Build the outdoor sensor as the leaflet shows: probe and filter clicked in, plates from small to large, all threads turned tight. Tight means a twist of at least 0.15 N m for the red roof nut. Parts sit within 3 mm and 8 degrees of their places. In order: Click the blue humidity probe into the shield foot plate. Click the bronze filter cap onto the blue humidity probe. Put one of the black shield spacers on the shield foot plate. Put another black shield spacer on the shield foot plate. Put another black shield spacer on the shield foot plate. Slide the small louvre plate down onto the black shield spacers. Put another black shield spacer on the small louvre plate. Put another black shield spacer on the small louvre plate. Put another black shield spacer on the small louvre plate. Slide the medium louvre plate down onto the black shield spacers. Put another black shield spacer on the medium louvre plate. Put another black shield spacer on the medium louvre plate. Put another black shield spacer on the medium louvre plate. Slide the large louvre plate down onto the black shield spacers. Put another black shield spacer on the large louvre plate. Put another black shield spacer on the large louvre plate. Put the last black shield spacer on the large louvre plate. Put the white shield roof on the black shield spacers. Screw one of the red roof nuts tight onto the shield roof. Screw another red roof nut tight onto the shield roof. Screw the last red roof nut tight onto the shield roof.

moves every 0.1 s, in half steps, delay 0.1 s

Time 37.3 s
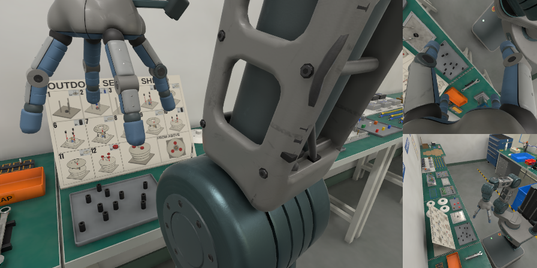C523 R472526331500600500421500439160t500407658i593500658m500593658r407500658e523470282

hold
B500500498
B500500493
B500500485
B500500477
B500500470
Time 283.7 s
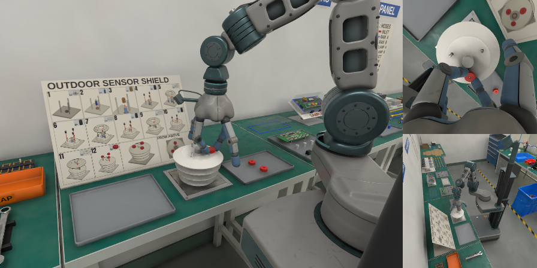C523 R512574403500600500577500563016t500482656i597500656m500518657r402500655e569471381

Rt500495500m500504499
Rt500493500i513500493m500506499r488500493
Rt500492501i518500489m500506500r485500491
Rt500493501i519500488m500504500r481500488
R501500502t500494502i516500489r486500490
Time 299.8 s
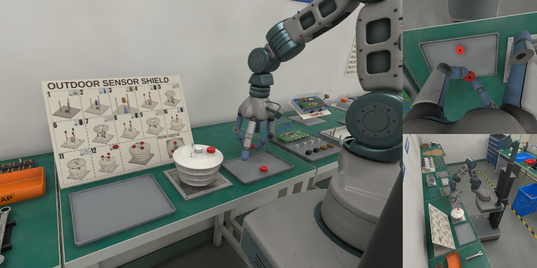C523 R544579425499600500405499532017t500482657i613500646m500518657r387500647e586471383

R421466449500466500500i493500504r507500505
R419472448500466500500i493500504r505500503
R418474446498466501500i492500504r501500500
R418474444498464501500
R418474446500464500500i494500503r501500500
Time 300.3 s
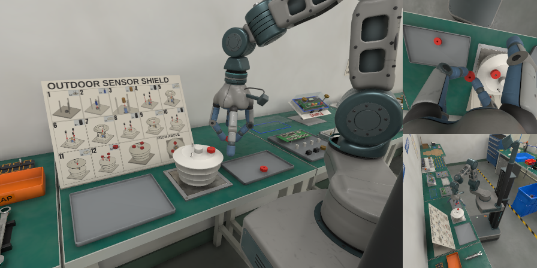C523 R523569411500600500400500502017t500482657i603500653m500518657r395500653e579470380

R420474445500466500500r505500502
R421478447500468500500r506500503
R434494456498472501500r506500503e453510502
R450514467498478501500e459516504
R474532483500488500500
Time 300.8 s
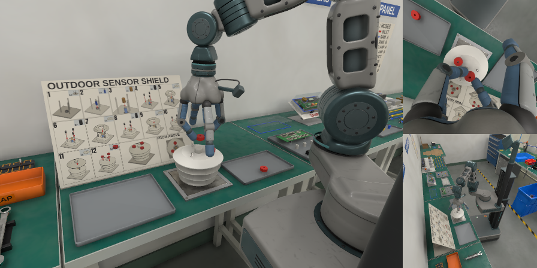C523 R502563397500600500404500472017t500482657i598500655m500518657r400500654e567471380

R489540493501496502500
R497528499
hold
hold
R500500500
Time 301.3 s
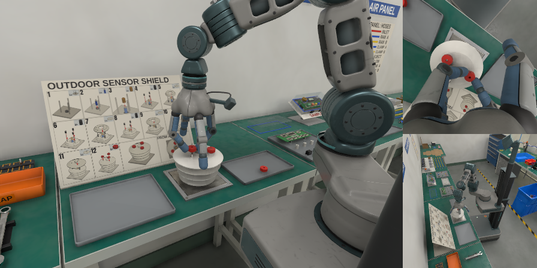C523 R499570395500600500406500467017t500482657i598500656m500518657r401500655e562473380

hold
R500502500
R500504500
R500508500
R500508500
R500508500
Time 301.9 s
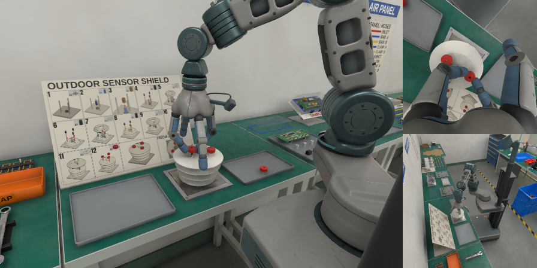C523 R499571395500600500406500467017t500482657i598500656m500518657r401500655e562473380

R502510499
R500510500
R500508500
hold
hold
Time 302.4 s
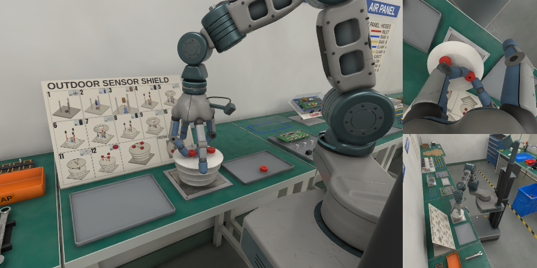C523 R499573395500600500406500467017t500482657i598500656m500518657r401500655e561473381

hold
R498500501500546500500
R498500501500590500500
R498500501500610500500
R500500500500614500500
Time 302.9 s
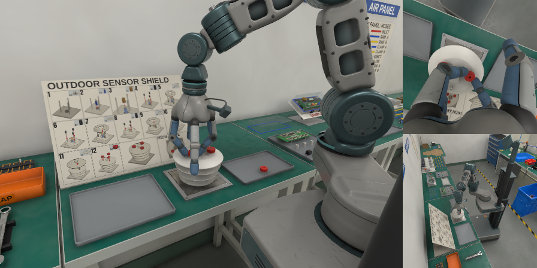C523 R499573395500600500400500498017t500482657i598500656m500518657r402500655e561473380

R501500502500614500500
R499500503500612500500
R498500501500612500500
R500500500500604500500
R500500500500566500500
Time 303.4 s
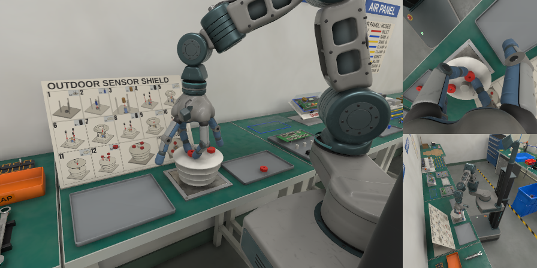C523 R499573395500600500448500585017t500482657i598500656m500518657r402500655e560473380

hold
hold
hold
hold
R501502502500498500500t500505498m500492496
R501502502500488500500t500501500m500499500
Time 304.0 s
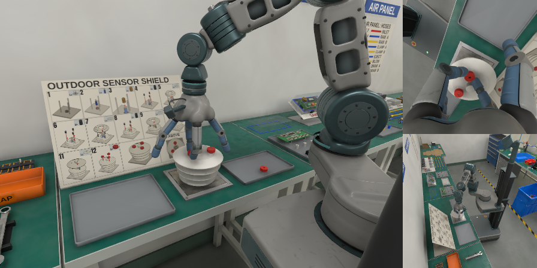C523 R499573395500600500474500597017t500482657i598500656m500518657r402500655e560473380

R501502502500452500500t500498500m500502500
R500502500500414500500t500497500m500504500
R500502500500396500500
R501500502500400500500
R503498510500438500500
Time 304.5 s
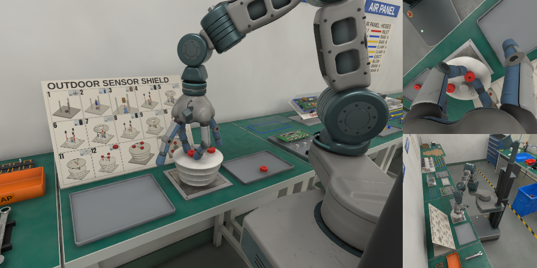C523 R499574395500600500436500577023t500478657i598500656m500521657r402500655e560473380

R505500515500478500500i511500494m500501500r489500494
R495500518t500499500i515500492m500501500r483500490
R482500516500500500500i515500491r483500490
R472500492i513500491m500501500r487500491
R477500465i510500493
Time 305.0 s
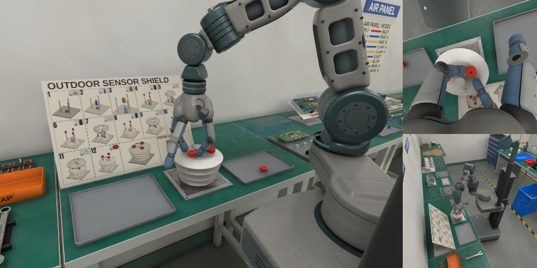C523 R498574398500600500412500547028t500475658i610500649m500522657r388500648e559473382

R501500456
R532500467t500506498
R545498503i501500499r498500498
R528498531t500501500i502500498r497500497
R496502541t500499500
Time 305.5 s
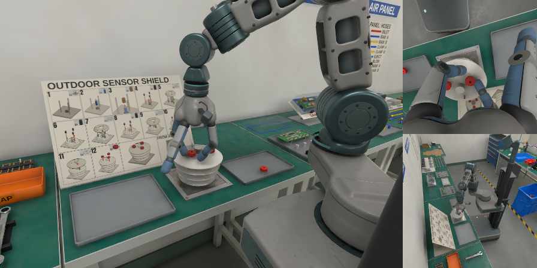C523 R501573392499600500412499547031t500478657i620500642m500528659r381500642e562472379

R466502532m500493498
R456500499i502500498e468518506
R471500467m500499500r498500498e483510493
R503500457t500504499
R529502466t500506499r499500499
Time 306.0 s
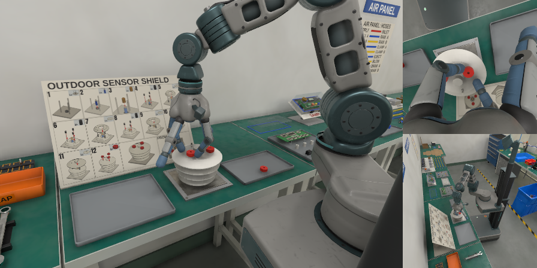C523 R496573396500600500412501548031t500472658i622500640m500523657r378500640e558474381

R544500501
R533498532t500501500i501500499
R497502543t500499500
R464500532m500492497
R455500497m500497499r499500499
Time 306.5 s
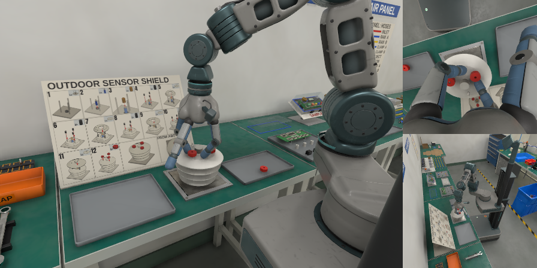C523 R501574397500600500412500547029t500477657i623500639m500526658r377500639e562473381

R471500467
R503500457t500504499
R532500467t500507498
R545500503t500503499
R529498533
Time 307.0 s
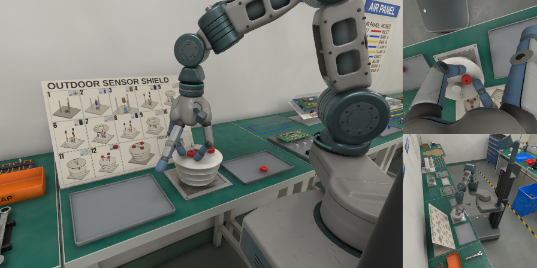C523 R499574391500600500412500547027t500477658i623500639m500523658r376500638e561473379

R497502543t500499500
R466502532m500493497
R455500497m500497499
R471500467m500499500
R503500457t500504499
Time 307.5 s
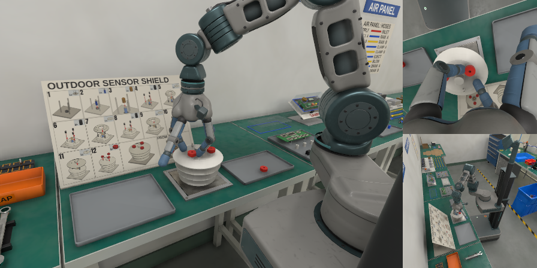C523 R497574398501600500412501548030t500473658i623500639m500523657r376500638e558474382

R532500467t500506498
R544500501t500503499
R529500533
R497502543t500499500m500495498
R466500532m500493497
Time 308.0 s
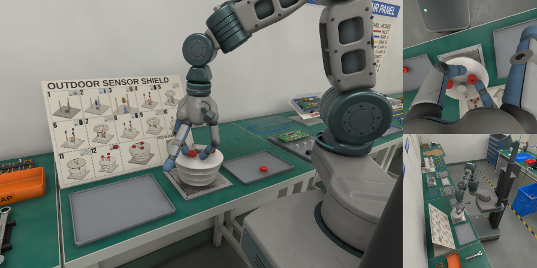C523 R502574394499600500412499547032t500477657i623500639m500529660r376500638e563472380

R455500497m500497499
R472500469m500499500
R502500458t500504499m500501500
R532500467t500507499m500501500
R544500501
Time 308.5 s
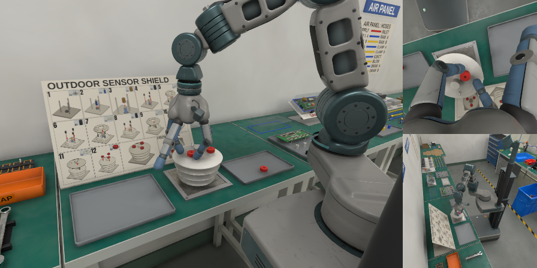C523 R496574394500600500412500547031t500472658i623500639m500523657r376500638e558473380

R531500532t500501500
R497502543t500499500m500495499
R466500532m500493498
R456500499
R472500469m500499500
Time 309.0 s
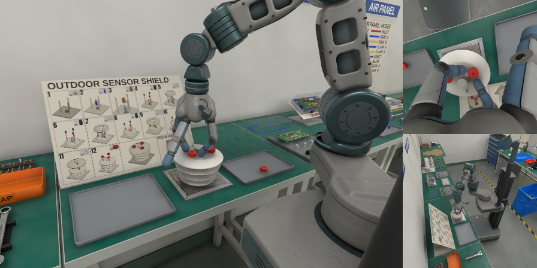C523 R499574398500600500412500547028t500477658i624500639m500524658r376500638e560473382

R502500458t500504499
R530502468t500506498
R544500501
R530498530t500501500
R498502542m500495498
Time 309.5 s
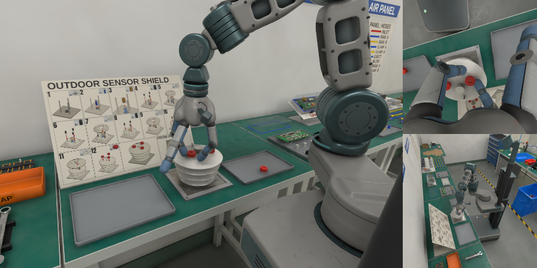C523 R500574391499600500412499547030t500477657i624500639m500526659r376500638e562472379

R466502532t500499500m500492497
R456500499m500497498
R468500470m500499500
R478498469t500504499
hold
